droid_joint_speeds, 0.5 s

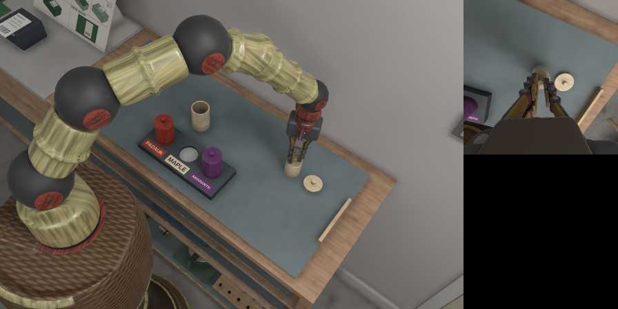R joints 47 38 31 69 0 42 -47, 487 -494 106, 0 0 -100, 0 -100 0, 11. Torso joints 420. Base. Camera -311 -482 1232, 55 13 -83, 28 -96 3

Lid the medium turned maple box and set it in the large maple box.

[-0.05, -0.14, 0.01, 0.10, 0.00, 0.02, 0.05, 1.00, 0.000, 0.000, 0.000, 0.000]
